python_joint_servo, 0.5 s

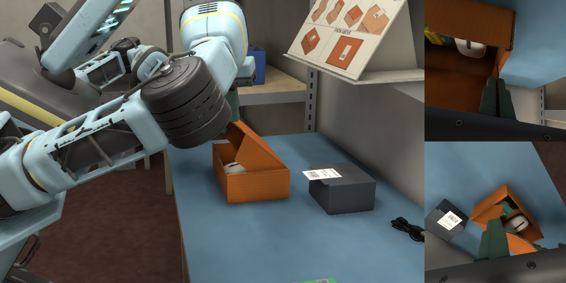R joints 151 28 -83 97 -73 94 13, 511 -80 228, 19 14 -97, -85 51 -9, 0. L joints 149 47 -104 130 -122 75 85, 547 168 121, 72 -6 -69, 9 100 1, 2. Torso joints 268. Base. Camera 278 -939 474, 20 92 -32, 98 -22 -3
right.servo_j([2.630, 0.493, -1.451, 1.694, -1.272, 1.641, 0.221])
right.gripper.move(0.000)
left.servo_j([2.601, 0.824, -1.813, 2.275, -2.132, 1.303, 1.482])
left.gripper.move(0.002)
torso.move(0.268)
base.move(0.000, 0.000, 0.000)

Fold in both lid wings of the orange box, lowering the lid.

right.servo_j([2.607, 0.078, -1.446, 1.153, -1.195, 1.843, -0.236])
left.servo_j([2.601, 0.822, -1.814, 2.269, -2.120, 1.305, 1.477])
left.gripper.move(0.000)
